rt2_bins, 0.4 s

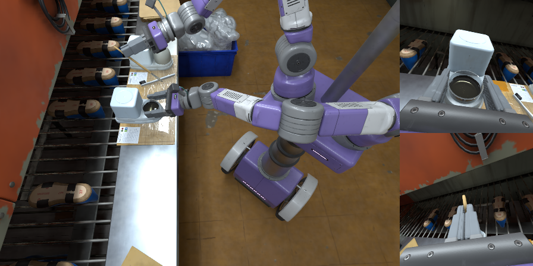R 408 -554 333, 88 -41 -24, -46 -85 -24, 5. L 436 -460 159, 63 -72 -31, -75 -66 0, 63. Camera 669 -14 838, -35 -31 -88, -67 74 1

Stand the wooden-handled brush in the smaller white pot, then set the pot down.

0 153 156 139 105 87 161 255 128 128 128 128 128 128 110
